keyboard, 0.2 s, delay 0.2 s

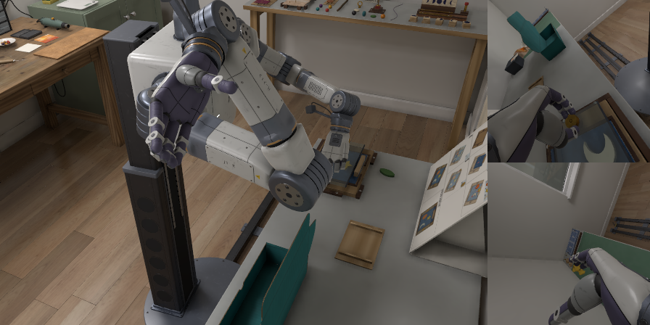R -70 296 499, 39 -5 -92, -77 53 -36, 96, tips 15 -12 123, 21 106 124, 4 106 125, -13 107 122, -28 104 102. L 239 888 1141, 1 100 0, 36 -1 93, 19, tips 16 -29 124, 23 -63 125, 6 -63 125, -10 -41 57, -21 -41 52. Base. Camera 940, -2 59 81, 100 3 0

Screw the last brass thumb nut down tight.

L> f1 w1 q22 z3 thumb 1 10 2 index 0 -7 1 middle 0 -7 1 little 0 1 2
